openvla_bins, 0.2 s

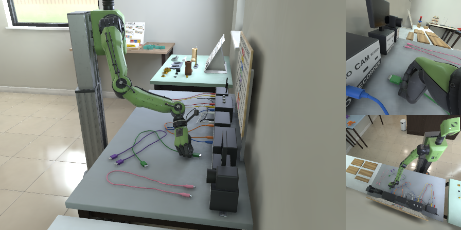R 82 186 1221, 38 88 28, -27 40 -88, 0, tips 18 39 103, 20 55 104, 7 43 69, -10 40 61. Base. Camera 663, 0 -91 -41

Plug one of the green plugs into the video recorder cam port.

128 128 128 128 128 128 0 128 129 128 128 128 128 128 128 127 128 128 127 128 128 128
